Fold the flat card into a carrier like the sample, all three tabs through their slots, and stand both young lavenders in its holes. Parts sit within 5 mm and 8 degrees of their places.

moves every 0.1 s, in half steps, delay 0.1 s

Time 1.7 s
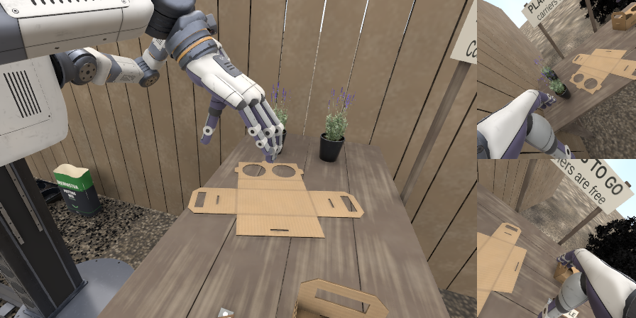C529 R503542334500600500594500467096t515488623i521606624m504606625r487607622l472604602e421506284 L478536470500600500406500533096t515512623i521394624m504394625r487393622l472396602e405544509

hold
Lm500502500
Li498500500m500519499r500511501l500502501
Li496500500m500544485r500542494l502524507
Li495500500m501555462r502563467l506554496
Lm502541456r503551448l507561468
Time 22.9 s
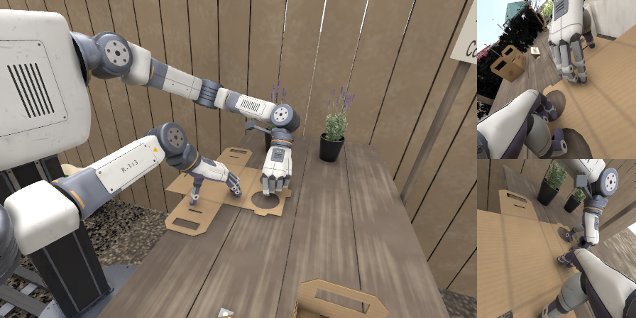C529 R488602377504600502591496542096t515486622i521606624m504606625r487607622l472604602e426556292 L527607387500600500529500596011t516476607i519444608m506455563r490457556l478458551e477553461

Rt501503501e490520503 L499494502494500483500
Rm501502501 L497488501491500473500t500496498i501507496
Rt502504501 L495482502490500470500
Rt502504502 L494480504490500470500t501494497i502509495
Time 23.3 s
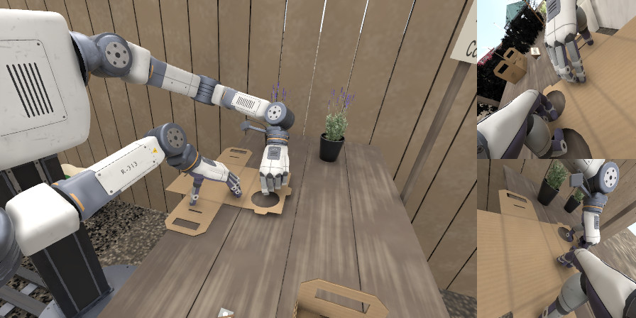C529 R488602377504600502591496542096t514485622i521606624m503605625r487607622l472604602e425558292 L527605387511599497529500596011t516476607i519444608m506455563r490457556l478458551e474550466

Rt502505502m502502501 L492478503490500470500i502510494m500500499
R499528497t503505502 L491480501491502473500t501493496i502511493
Rt503506502m502503501 L489482500493502476500
R500528496499500504500 L489486500493500480500
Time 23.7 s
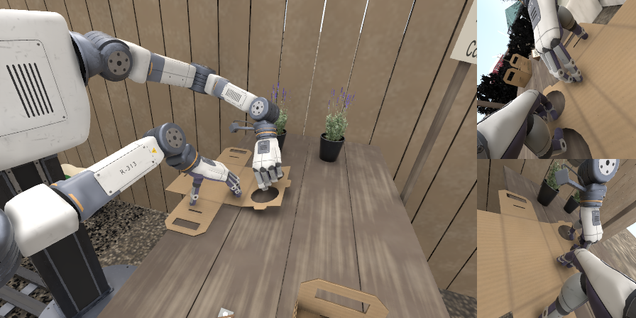C529 R488602377505600502590495542096t514486622i521606624m504605625r487607622l472604602e425559292 L526601387532594491529499596010t516474608i518444609m506455563r490457556l478458551e469542474

Rt503507502 L491490501493500484500e471502519
L494494500497500490500e483502510
Rt503508503m502504501 L494496498
hold
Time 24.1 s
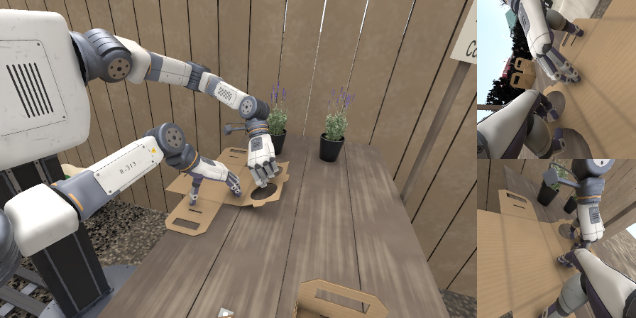C529 R488602377505600502590495542096t514485622i521606624m504605625r487607622l472604602e425558292 L525599387543589487529500596010t516474609i518444609m506455562r490457556l478458551e464541477

Rt503509503
hold
Rt503509503m501505501 Lt501495497i502508494
L496498499t500498498i500503498
Rt503509503 Lt500501500i500499500
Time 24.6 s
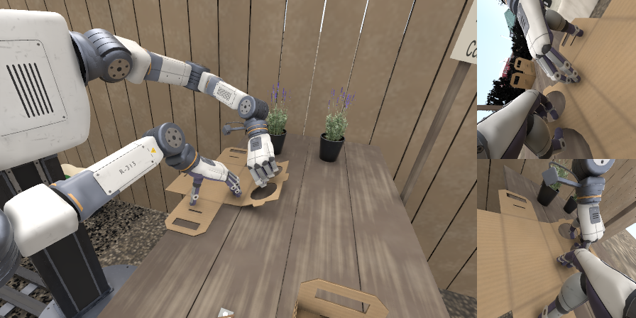C529 R488602377505600501590494542096t515486622i521606624m504605625r487607622l472604602e425558292 L525599387544589488529499596010t516474610i518444609m506455562r490457556l478458551e464542478

Rt504509503m500499500 L502498501t499512501i497479503m500500502r500500503l501502502
Rt504509503 L504498500t498511501i497480501m500501507r500501504l500502506
Rm500497500 L506496500t500505499i498485499m500501506r500504505l500501504
L506488500t501499498m500500506r500502505l500501503
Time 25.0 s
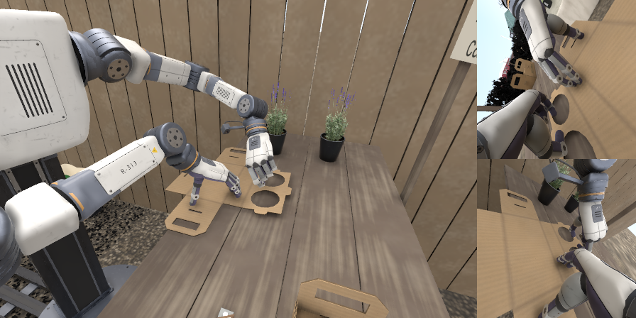C529 R488602377504600501590496543096t514487623i521606624m504610625r487607622l472604602e425558293 L524598387543589488529499596022t515481609i517432609m506456565r490458559l479460553e463541478

Rt504510503m500496501 L509472504501492503500m500500506r500500504l500500502
L513460505505482504500r500499503
Rm500495501 L520470508506472507500r500500502l501500502
Rm500494501 L524490510508466507500m500500501r500500502l501500502
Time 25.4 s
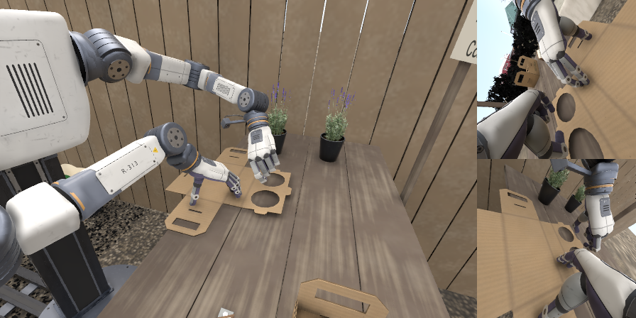C529 R488602377503600501590497543096t515486623i521606624m504610625r487607622l472604602e425558293 L526592388543590491523498597024t516480607i516426608m506456573r490459564l478461557e464540478

Rt504511503 L526502510508464507500
Rm500493502 L526504510507464509500r500500501l500500501
L528502511507464509500e527454491
Rt505512504m499492502 L528502511507464509500
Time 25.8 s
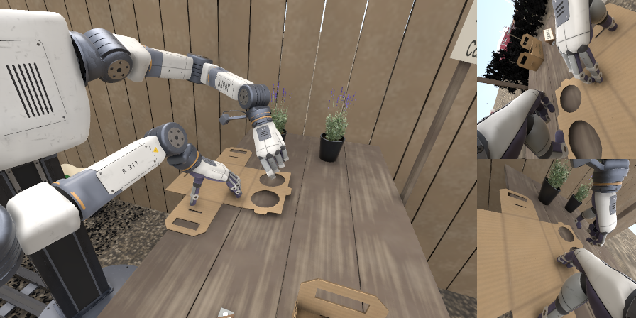C529 R488602377503600501590497543096t515486622i521606624m504609624r487607622l472604602e425558293 L530591391538592506499494600024t516480607i516426608m506456574r490459566l479461559e467534477

L526504510506464511500
Rt505513504m499491502 L527504513504464510500
Rm499490503 L527504513504464510500
Rt505513504 L525504512504464512500
